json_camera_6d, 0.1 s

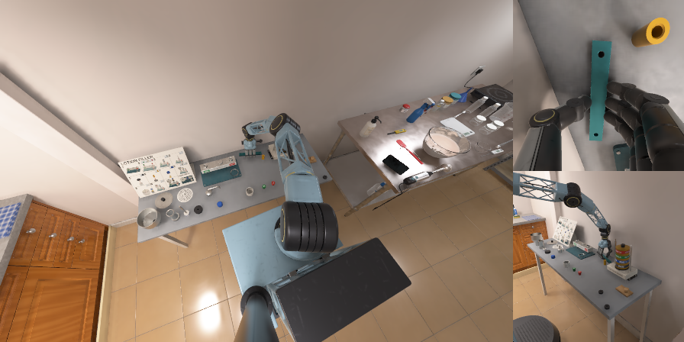R -54 -157 1479, 0 52 85, 9 85 -52, 22, tips 0 -24 175, 30 22 177, 0 21 177, -30 21 177. Camera 1200, 0 -52 -85
{"arm": {"position": [-0.054, -0.157, 1.479], "rotation": [0.996, -0.079, 0.052, 0.095, 0.848, -0.522], "gripper": 0.022, "thumb": [0.000, -0.024, 0.175], "index": [0.030, 0.022, 0.177], "middle": [0.000, 0.021, 0.177], "ring": [-0.030, 0.021, 0.177]}}

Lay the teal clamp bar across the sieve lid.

{"arm": {"position": [-0.054, -0.153, 1.482], "rotation": [0.995, -0.080, 0.052, 0.096, 0.842, -0.531], "gripper": 0.007, "thumb": [0.000, 0.000, 0.165], "index": [0.030, 0.009, 0.173], "middle": [0.000, 0.009, 0.173], "ring": [-0.030, 0.009, 0.173]}}
